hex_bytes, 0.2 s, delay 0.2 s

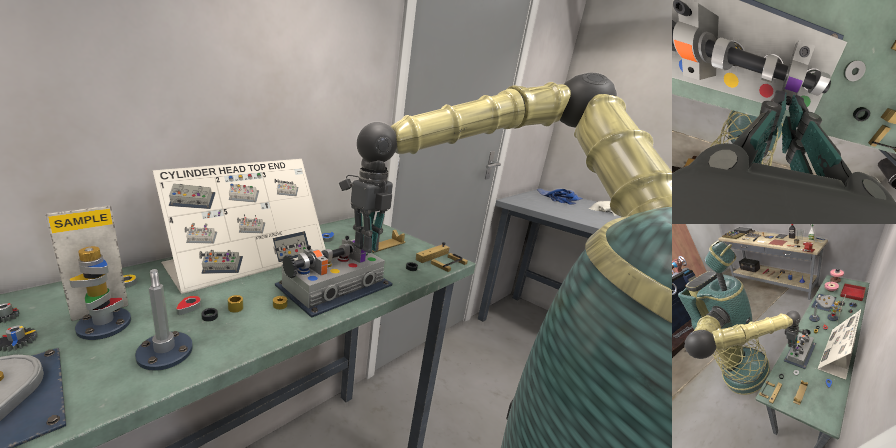R 90 333 780, -1 100 0, 79 1 62, 8. Base. Camera 456, 2 35 94, 100 -5 0

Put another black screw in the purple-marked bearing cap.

800800800800800800CBA800800800
